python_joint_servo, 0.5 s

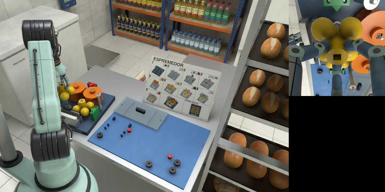R joints -46 29 96 -8 50 74, 350 371 200, 0 -1 -100, 92 -39 1, 29, tips 0 -21 145, 19 11 145, -22 13 145. Torso joints 273. Base. Camera -308 -531 1022, 65 37 -66, 50 -87 1
arm.servo_j([-0.804, 0.499, 1.680, -0.141, 0.876, 1.297])
arm.gripper.move(0.029)
arm.move_thumb(0.000, -0.021, 0.145)
arm.move_index(0.019, 0.011, 0.145)
arm.move_middle(-0.022, 0.013, 0.145)
torso.move(0.273)
base.move(0.000, 0.000, 0.000)

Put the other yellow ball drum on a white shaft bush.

arm.servo_j([-0.794, 0.591, 1.710, -0.158, 0.754, 1.310])
arm.gripper.move(0.015)
arm.move_thumb(0.001, -0.001, 0.135)
arm.move_index(-0.007, -0.004, 0.129)
arm.move_middle(0.004, -0.003, 0.130)
